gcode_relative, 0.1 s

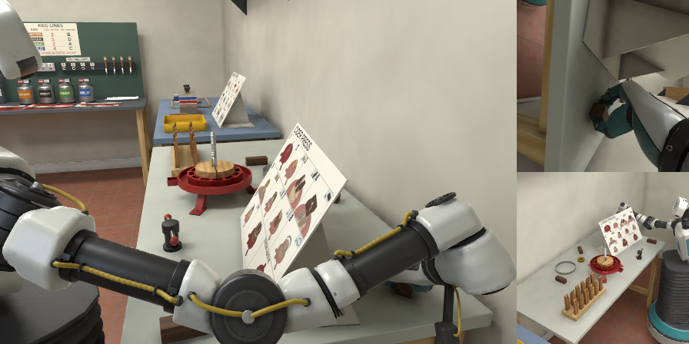R 598 -540 21, 69 10 -72, -15 99 0, 25, tips 15 27 124, 24 67 126, 7 67 125, -10 41 57, -21 40 52. Base. Camera -31 -729 454, 70 63 -33, 67 -75 0

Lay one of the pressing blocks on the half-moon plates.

G91 G1 X0.1 Y-0.1 Z8.9 A0.0 B0.0 C0.0 S10.1
M100 (little) -0.4 1.0 -0.6
